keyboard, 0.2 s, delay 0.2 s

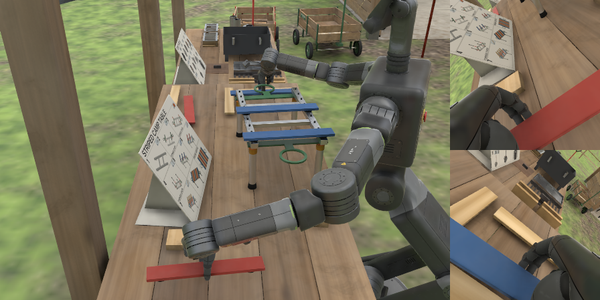R 165 835 1970, 0 100 2, -5 -2 100, 40, tips 15 19 124, 23 74 125, 7 74 125, -10 42 56, -22 41 51. L -59 837 840, 0 100 3, 13 3 -99, 40, tips 15 -18 125, 23 -73 126, 6 -73 125, -10 -43 56, -22 -42 51. Base. Camera 1717, -1 51 86, 100 1 0

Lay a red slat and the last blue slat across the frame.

R> f1 w1 x15 L> r1 w1 x15 thumb -1 0 0 B 8 -33 2.3
